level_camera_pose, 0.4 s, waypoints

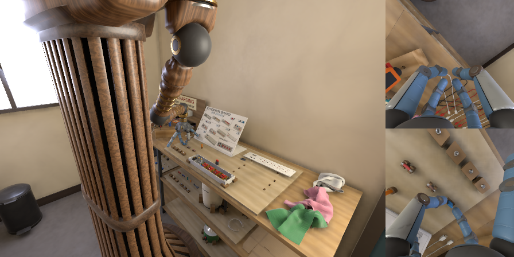R -72 637 1285, 0 100 0, -64 0 77, 26, tips 0 -22 179, 146 0 157, 0 23 179, -146 0 157. L -439 547 1494, 0 100 0, -76 0 -65, 24, tips 0 22 179, 21 0 179, 0 -21 179, -22 0 179. Camera 677, 0 37 93, 100 0 0
R482659571500600500436500577026t500500500i500500500m500500500r500500500 L390637623500600500424500435024t500500500i500500500m500500500r500500500

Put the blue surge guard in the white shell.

R482659571500600500436500577013t500507500m500492500
